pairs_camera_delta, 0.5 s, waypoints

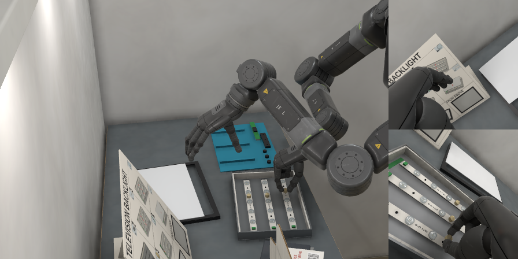R 256 163 1813, -3 88 48, -100 -2 -3, 0, tips 16 36 124, 16 58 125, 6 45 63, -10 43 57, -22 42 51. L 50 51 1581, 5 89 46, 99 -9 5, 96, tips 15 12 123, 21 -106 124, 4 -106 125, -13 -107 122, -28 -104 102. Base. Camera 1827, -5 -89 -46

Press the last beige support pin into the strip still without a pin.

R: position x=+3 y=+2 z=+1 rotation rx=+0.0 ry=-0.2 rz=+0.8 grip=+1 thumb thumb_x=+1 thumb_y=+9 thumb_z=-3 index index_x=+1 index_y=-9 index_z=-3 middle middle_x=+0 middle_y=+0 middle_z=+0 ring ring_x=+0 ring_y=+0 ring_z=+0 little little_x=+0 little_y=+0 little_z=+0 | L: position x=+0 y=+0 z=+0 | base forward=+0 left=+0 turn_left=+0.0
